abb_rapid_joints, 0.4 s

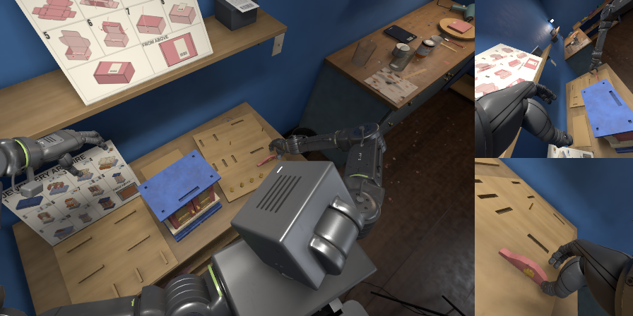R joints 75 59 -123 86 25 -22 82, 522 -357 81, -1 0 -100, 100 3 -1, 32, tips 13 17 104, 20 61 105, 5 62 105, -8 34 56, -18 32 51. L joints 129 75 -95 99 127 -77 -25, 451 298 590, 10 -14 -98, -55 82 -17, 66, tips 13 0 105, 20 -78 106, 5 -79 105, -8 -33 55, -18 -33 50. Torso joints 911. Base. Camera 46 138 1069, 46 -27 -85, -46 -89 4
T_ROB_R: MoveAbsJ [75.0,58.7,-122.6,86.5,25.1,-21.7,81.7], vmax, fine, tool0;
T_ROB_R: g_MoveTo 32.0;
T_ROB_R: Set_thumb [12.7,16.9,104.1];
T_ROB_R: Set_index [19.7,61.5,105.3];
T_ROB_R: Set_middle [5.5,61.6,105.1];
T_ROB_R: Set_ring [-8.1,33.9,55.9];
T_ROB_R: Set_little [-18.3,32.4,50.5];
T_ROB_L: MoveAbsJ [128.9,75.2,-95.4,98.9,127.1,-77.5,-25.3], vmax, fine, tool0;
T_ROB_L: g_MoveTo 65.9;
T_ROB_L: Set_thumb [13.0,0.1,104.7];
T_ROB_L: Set_index [20.1,-78.2,105.6];
T_ROB_L: Set_middle [5.2,-78.5,105.1];
T_ROB_L: Set_ring [-8.3,-33.3,55.2];
T_ROB_L: Set_little [-17.5,-32.5,50.3];
Set_torso [911.0];
Set_base [0.0,0.0,0.0];

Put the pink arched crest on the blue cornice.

T_ROB_R: MoveAbsJ [75.1,58.4,-122.7,86.4,25.4,-21.8,81.7], vmax, fine, tool0;
T_ROB_R: g_MoveTo 32.2;
T_ROB_R: Set_thumb [12.9,17.4,104.1];
T_ROB_R: Set_index [19.7,62.0,105.3];
T_ROB_R: Set_middle [5.5,61.1,105.1];
T_ROB_R: Set_ring [-8.1,33.9,56.0];
T_ROB_R: Set_little [-18.1,32.4,50.6];
T_ROB_L: MoveAbsJ [128.8,75.1,-95.4,98.7,127.2,-77.5,-25.5], vmax, fine, tool0;
T_ROB_L: g_MoveTo 66.1;
T_ROB_L: Set_thumb [13.1,-0.1,105.1];
T_ROB_L: Set_index [20.0,-78.4,105.5];
T_ROB_L: Set_middle [5.2,-78.7,105.1];
T_ROB_L: Set_ring [-8.3,-33.4,55.1];
T_ROB_L: Set_little [-17.2,-32.5,50.5];
Set_base [0.0,0.2,0.0];
